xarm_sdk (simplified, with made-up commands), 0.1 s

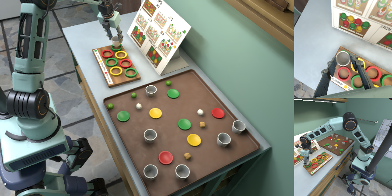R 510 420 100, 23 19 -95, 65 -76 1, 50. Base. Camera 135 -652 918, 31 57 -76, 89 -45 4
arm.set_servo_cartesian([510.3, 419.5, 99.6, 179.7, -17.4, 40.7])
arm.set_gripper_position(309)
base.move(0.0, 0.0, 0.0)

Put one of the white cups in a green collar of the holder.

arm.set_servo_cartesian([511.2, 419.3, 81.7, 179.7, -17.5, 40.7])
arm.set_gripper_position(275)
base.move(-0.2, 0.3, 0.0)
